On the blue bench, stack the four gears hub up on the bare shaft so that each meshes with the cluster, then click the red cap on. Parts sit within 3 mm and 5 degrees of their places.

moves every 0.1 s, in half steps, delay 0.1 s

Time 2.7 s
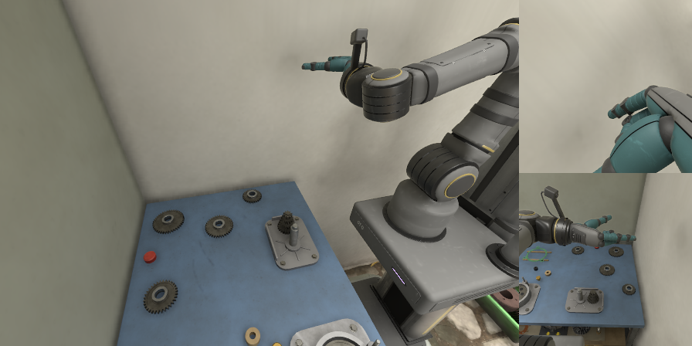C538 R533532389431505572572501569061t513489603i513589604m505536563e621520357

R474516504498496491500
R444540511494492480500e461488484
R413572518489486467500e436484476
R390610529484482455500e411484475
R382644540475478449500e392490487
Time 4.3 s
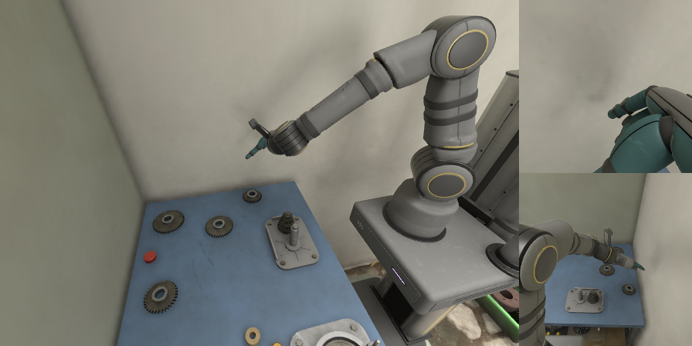C538 R497595404437570534547500588061t513489603i513589604m505536563e580520359

R500516500t500504501i500497501
R498538500499500498500t500508501i500492500
R498572500497500495500t500511497i500489497
R498600500496500493500t500512491i500487489
R500620502496500491500t500512487i500488487
R500626502494500490500t500509490i500493492
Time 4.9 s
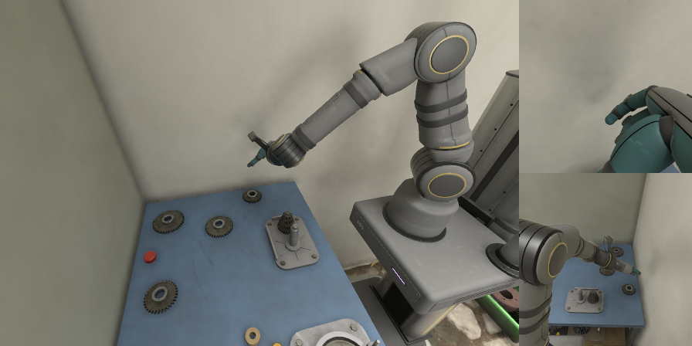C538 R497607403438572533547500588041t513502601i513575601m505536563e573523362

R498624500494500490500t500505498i500497499m500500499
R498618500494500492500t500499499i500500499
R500594500t500501499i500499499
R500566500497498495500t500508498i501492497m500500498
R500532500t500501499i500501500m500500501
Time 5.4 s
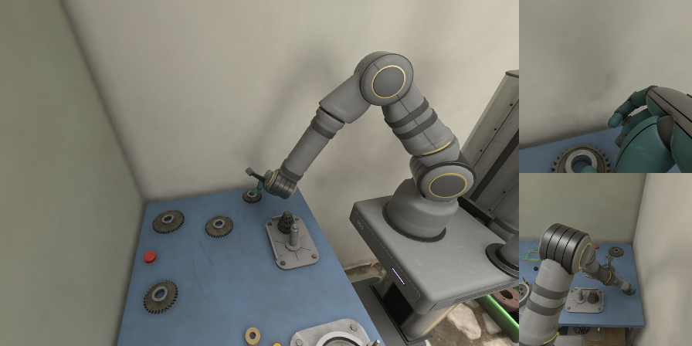C538 R497636404444577530547500588029t513510592i513567592m505536562e555537366

R500512500t500499499i500502500m500500501
Rt500497499
R500500500
hold
R498500501
R490506506
